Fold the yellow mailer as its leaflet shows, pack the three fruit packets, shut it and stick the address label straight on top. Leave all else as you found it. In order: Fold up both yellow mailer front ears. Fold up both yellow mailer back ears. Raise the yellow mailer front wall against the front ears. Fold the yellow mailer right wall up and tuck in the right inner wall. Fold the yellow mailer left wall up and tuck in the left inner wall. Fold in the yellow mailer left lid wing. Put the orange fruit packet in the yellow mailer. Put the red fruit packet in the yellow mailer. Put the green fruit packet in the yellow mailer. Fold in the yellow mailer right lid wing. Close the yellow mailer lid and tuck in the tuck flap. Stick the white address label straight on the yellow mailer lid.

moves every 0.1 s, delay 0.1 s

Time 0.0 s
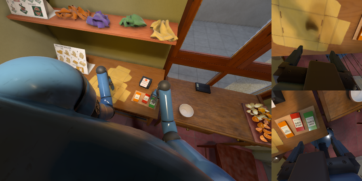C559 R545679332500600500587500451094e550644256 L433688373500600500587500451094e452648297 E529559

hold
B500501500
B500505500
B500509500
B500514500
L498501501 B499518501
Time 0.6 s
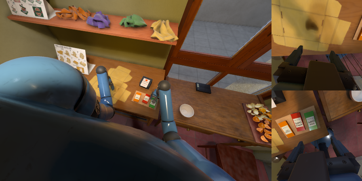C559 R544679332500600500587500451094e549644256 L433688373500600500587500451094e451648298 E529559

B499523501
B499527500
B500531500
B499534501
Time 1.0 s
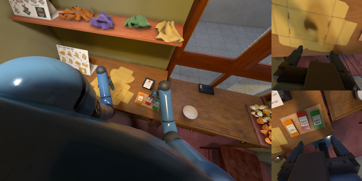C559 R545680332500600500587500451094e550644256 L433688373500600500587500451094e452648297 E529559

B499538501
B499541501
B499544501
B499546501
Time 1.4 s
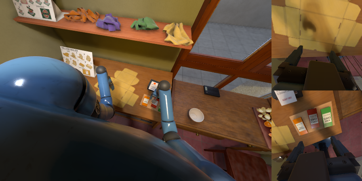C559 R544680332500600500587500451094e550644256 L433688373500600500587500451094e452648297 E529559

B499549501
B499550501
B499552501
B499554501
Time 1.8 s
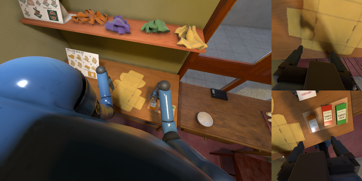C559 R545680332500600500587500451094e550644256 L433688373500600500587500451094e452648297 E529559

B498555501
B498555501
B499555501
B499555501
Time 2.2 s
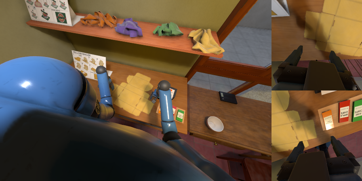C559 R545680332500600500587500451094e550644256 L433688373500600500587500451094e452648297 E529559

B499554501
B499553501
B499552501
B498550501
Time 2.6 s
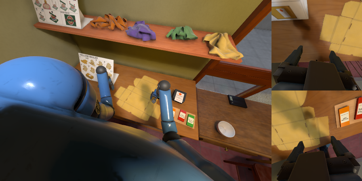C559 R545680332500600500587500451094e550644256 L433688373500600500587500451094e452648297 E529559

B498548501
B499546501
B499543501
B499540500
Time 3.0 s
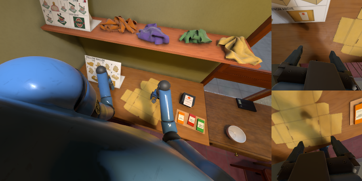C559 R545680332500600500587500451094e551644256 L433688373500600500587500451094e453648297 E529559

B499537500
B500533501
B500529501
B499525500
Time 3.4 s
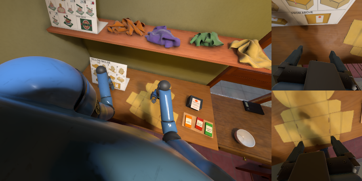C559 R545680332500600500587500451094e551644256 L433688372500600500587500451094e453648297 E529559

B499522500
B499517501
B500512501
B500508500
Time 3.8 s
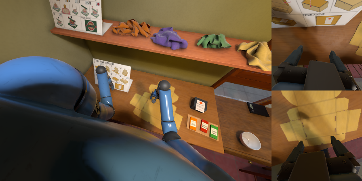C559 R545680332500600500587500451094e551644256 L433688372500600500587500451094e453648297 E529559

hold
hold
hold
hold
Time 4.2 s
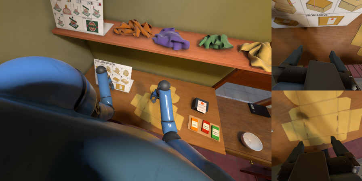C559 R545680332500600500587500451094e551644256 L433688372500600500587500451094e452648297 E529559

hold
hold
E499500
E486498
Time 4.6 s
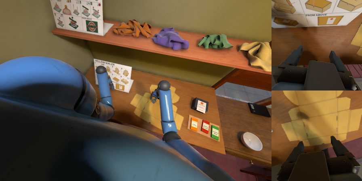C559 R545680332500600500587500451094e550644256 L433688373500600500587500451094e452648297 E529559

E458495
E427492
E406490
E405490
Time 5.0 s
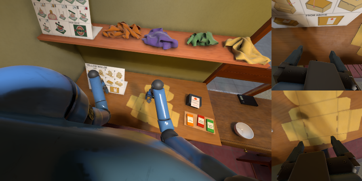C558 R530680337500600500593500464094e546645263 L414688361500600500594500465094e443649289 E521558

E426492
hold
hold
hold
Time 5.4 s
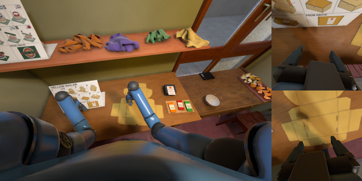C556 R493680341500600500600500498094e534645276 L376689324500600500600500498094e428649266 E501556

hold
hold
hold
hold
R519510493502500500460 L519506499502500500460
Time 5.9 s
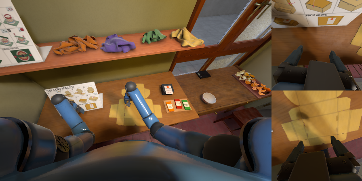C556 R491680341500600500600500500094e533645277 L374689321500600500600500501094e427649265 E500556

R538521485505500500460 L539513498504500500460
R546524481506500500460 L547515496505500500460
R546523482506500500460 L548514496506500500500
R544524482506500500460 L546515497506500500500
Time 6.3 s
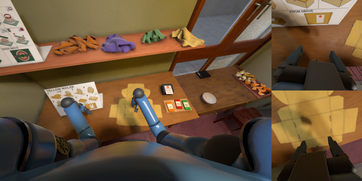C556 R506689335500600507600500500068e542650265 L390695320500600506600500501087e436652257 E500556

R543524483506500500460 L544516498505501500460
R542524484506501499460 L543516498505501499460
R542524483506501499468 L544516498505500499460
R543524483506500500500 L545516497505500500464
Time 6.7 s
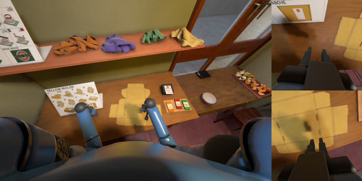C556 R526700327500599516600500500011e553653247 L410702319500599514600500500029e447653243 E500556

R544524483506500500500 L546515497505500500500
R543525483505500499500 L546515497505500499500
R540527484505500499500 L544515498506501499500
R528536488 L543518498505501499500
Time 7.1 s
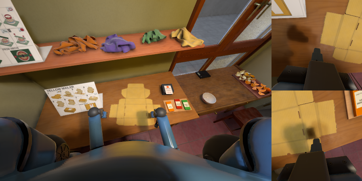C556 R544711320500597524600500500000e556652229 L430709319500598521600500500000e450652230 E500556

R516541493 L540522498504500500500
R507527497 L531530500
R502510499 L521537500501500499500
R499507500 L511530500
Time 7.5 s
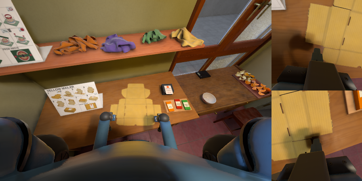C556 R551724317500597526600500500000e555650224 L446720318499597526600501500000e446650223 E500556

R498511500 L504519500
R499507500 L501508500
hold
R500501500 L500501500
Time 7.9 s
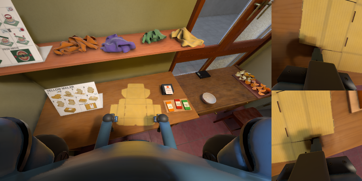C556 R551727317500597526600500500000e555651225 L448727318500596526600500500000e445651225 E500556

hold
R499501500 L501501500
R494501500 L505501500
R489500500 L509500500
R491499501 L508499500
R496498501 L504498501
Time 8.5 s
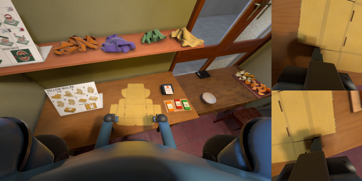C556 R549727317501597526600499500000e555651225 L449727318500597526600500500000e444651225 E500556

R498494501 L502494501
R497490501 L503490500
R496485500 L504486500
R493481500 L507481500
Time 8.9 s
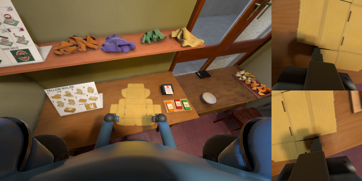C556 R548725317501597525600499500000e556651225 L450725317500597526600501500000e444651224 E500556

R489479500 L511478500
R487481500 L513481500
R496497500 L504498500
R506516501 L493517500
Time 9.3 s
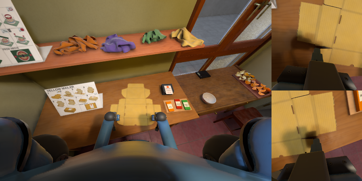C556 R544716317501597526600499500000e557650224 L454716318499597526600501500000e443650224 E500556

R511525501 L489525500
R511524500 L489524500
R507515500 L493515500
hold
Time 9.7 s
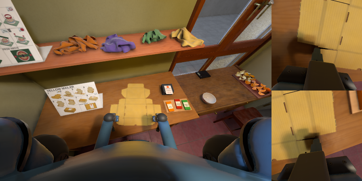C556 R549725317501597526600499500000e556651225 L450725318500597526600500500000e444651224 E500556

hold
hold
hold
R498501501 L502501501
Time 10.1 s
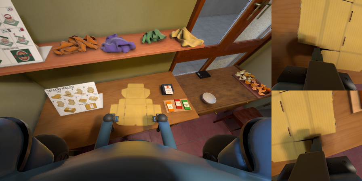C556 R549726317500597526600500500000e555651225 L449726318500597526600500500000e445651225 E500556

R495501502 L505501501
R495495502 L505495500
R495488500 L505488500
R491480500 L509480500
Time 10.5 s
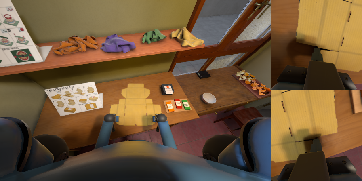C556 R548725318500597525600500500000e556651225 L450725318500597526600500500000e444651224 E500556

R486475500 L515475500
R478475500 L522475499
R473478500 L527478500
R470484500 L530484500
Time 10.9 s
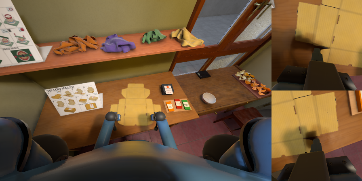C556 R542715318501597526600499500000e558651225 L456715318500597526600500500000e442651225 E500556

R469490501 L531491500
R469499501500500503500 L531499500500500498500
R470508500500500505500 L530508500500500496500
R476517500500499506500 L524518500500500494500
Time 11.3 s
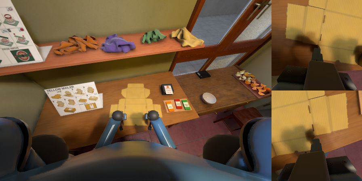C556 R528711318499597526600501500000e561651230 L470711318501597526600499500000e439651229 E500556

R482525499500499507500 L518524500500500493500
R487525499500500507500 L513525500500500492500
R490522500500500507500 L510522500500500493500
R495516500500500505500 L505516500500500495500
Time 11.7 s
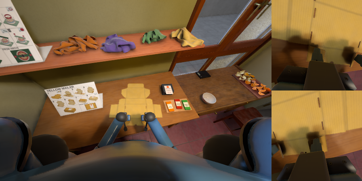C556 R520720318490596526599510500000e561652232 L479721318510596526599490500000e439652231 E500556

R498510500500500503500 L502510500500500497500
R499505500 L500505500
hold
R500504500500500500500
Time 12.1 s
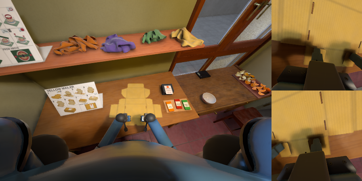C556 R518725318485595526599515500000e560652233 L480725318515595527599485500000e439652232 E500556

hold
L500503499
hold
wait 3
R508486500500500499500 L492485500499500501500
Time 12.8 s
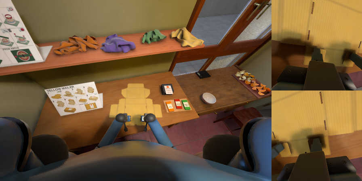C556 R518725318485595526599516500000e560652232 L480725318515595527599485500000e439652232 E500556

R518469500500500497500 L482469500499500502500
R530469501500500497500 L470469501500500503500
R539480503500500497500 L461480503500500503500
R540488514500500497500 L461488515500500503500
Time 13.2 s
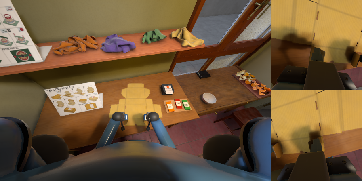C556 R526715318487596526599513500000e560651228 L473715318512596526599487500000e440651227 E500556

R534494528500500496500 L466494529500500504500
R525499540500500496500 L475499540500500504500
R518502547500500496500 L482502546500500504500
R514503548499500496500 L486502548500500504500
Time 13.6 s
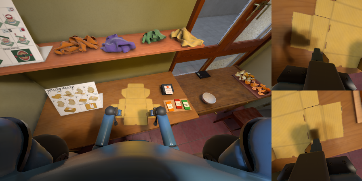C556 R540712329492596526600509500000e555652235 L458712329508596526600491500000e444653235 E500556

R513502546500501497500 L487502547500500504500
R513500545501500497500 L487501545500500503500
R514501545500500497500 L487501545500500503500
R513503545500500497500 L488503545501500503500
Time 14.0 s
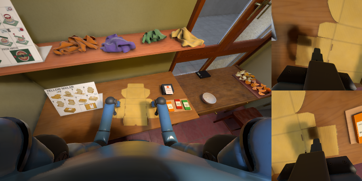C556 R546714349496597526600504500000e553653254 L452714349504597525600496500000e446653254 E500556

R512508543500500497500 L488507543501500503500
R508521533 L492520533
R503531521 L497532522
R500528509 L500529509
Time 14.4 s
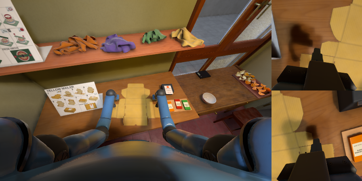C556 R551719367500597525600500500000e553649274 L447718367500597526600500500000e446649273 E500556

R498518501 L502518501
R498508498 L502508497
R499502498 L501502498
hold
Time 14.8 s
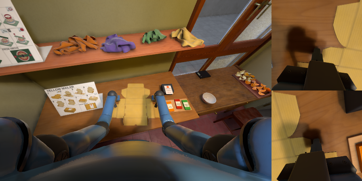C556 R551727371500597526600500500000e553647279 L447727371500596526600500500000e446647279 E500556

hold
R494502499500500500500 L506501499
R490500499 L511500498
R490499499 L509499499
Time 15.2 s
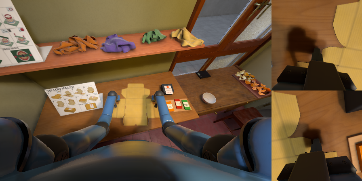C556 R550727371500597526600500500000e553647279 L448727370500596526600500500000e446647278 E500556

R495498500 L504498500
R498494500 L502494500
R497490500 L503490500
R495485499 L505485499
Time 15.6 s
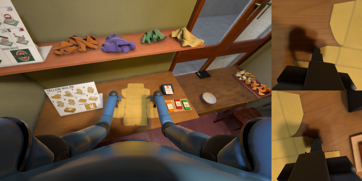C556 R548726370501597526600499500000e552647278 L450726370499597526600501500000e447647277 E500556

R493481499 L507481499
R489479499 L511479499
R487481499 L513481500
R495497500 L505498500
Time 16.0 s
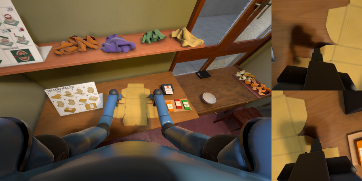C556 R546718370501597526600499500000e551648276 L452718370499596526600501500000e448648276 E500556

R506516500 L494516500
R511525500 L489525500
R511525500 L489525500
R507515500 L494515500
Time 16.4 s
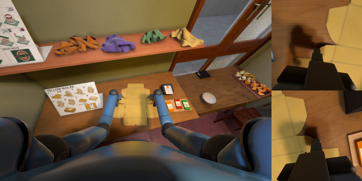C556 R547722370500597526600500500000e552648277 L451722370499596526600501500000e447648277 E500556

R503504499
L499499499500499500500
hold
hold
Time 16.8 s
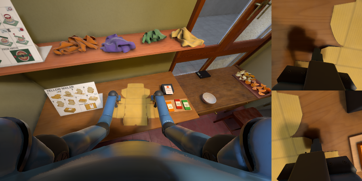C556 R549726370500597526600500500000e552647278 L449726370500597526600500500000e447647277 E500556

R497501500 L502501500
R494501501 L505501501
R495496501 L505496501
R496488500 L504488500
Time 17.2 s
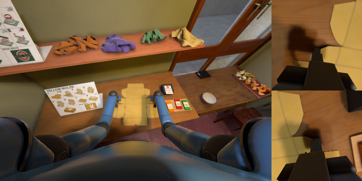C556 R548726370500597526600500500000e552647278 L450726370500597526600500500000e447647278 E500556

R491480500 L509480499
R485475500 L515475499
R478474500 L522475500
R472477500 L528478500
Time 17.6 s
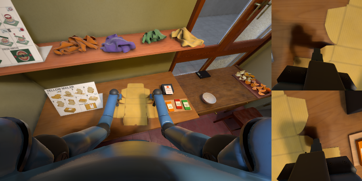C556 R544718370500597526600500500000e551648277 L454718370499596526600501501000e448648276 E500556

R469484500 L531484501
R469491501 L531491501
R469499501500500502500 L531499501500501497500
R470508500500500504500 L530507500500500495500
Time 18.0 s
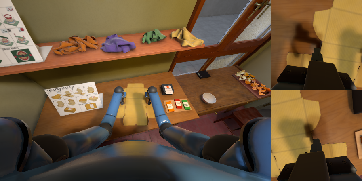C556 R532711370500597526600500500000e547648277 L466711370499597526600501501000e452648276 E500556

R475518499500500506500 L525517499500500494500
R482524500500500507500 L519524499500500494500
R487525500500500507500 L513525500500500493500
R491522500500500507500 L509522500500500493500
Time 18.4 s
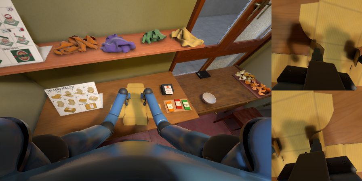C556 R521718371493596526600507500000e545647279 L477718370507596526600493501000e454647279 E500556

R495516500500500505500 L505517500500500495500
R498510500500500503500 L502511500500500497500
R499505500
hold
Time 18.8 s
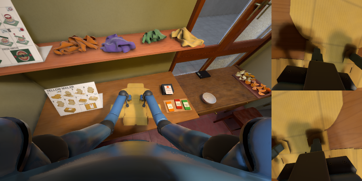C556 R518725370486596526599515500000e545646281 L480725370515595526599485501000e454646280 E500556

hold
hold
hold
hold
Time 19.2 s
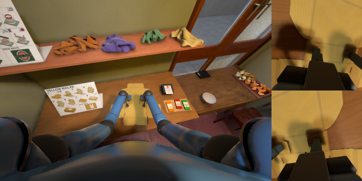C556 R518725371485595526599515500000e545646282 L480725371515595526599485501000e454646281 E500556

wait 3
R502492500500500500540 L494487500500500500540
R506481500500500500540 L486471500500500500540
R512476500500500500540 L475470500500500500540
R517478499500500500540 L466479498500500500540
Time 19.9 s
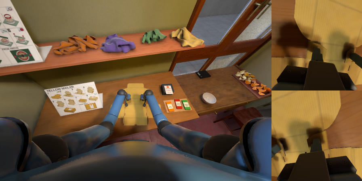C556 R519721370485595526599515500000e546646279 L477719370515595526599484501000e452647277 E500556

R522484499500500500540 L462487492500500500540
R525489500500499500540 L464491484500502500535
R525492497500495499540 L473495473500510503500
R524491494500489498540 L482498465500518506500
